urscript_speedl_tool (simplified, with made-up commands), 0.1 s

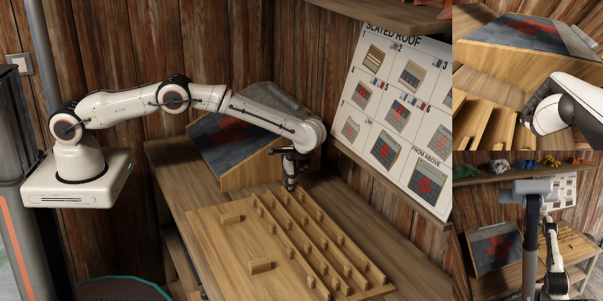R 183 894 1448, -1 100 1, -11 -1 99, 0, tips 21 58 176, 24 76 178, 9 62 100, -14 58 89, -30 57 81. Base. Camera 928, -2 46 89, 100 4 0

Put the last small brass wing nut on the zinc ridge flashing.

speedl(in_tool([0.001, 0.000, -0.050, 0.00, 0.00, 0.00]), a=5)
rq_move(255)
set_thumb([0.000, 0.000, 0.000])
set_index([0.000, 0.000, 0.000])
set_middle([0.000, 0.000, 0.000])
set_ring([0.000, 0.000, -0.009])
set_little([0.000, 0.000, 0.000])
set_base([0.000, 0.000, 0.00])
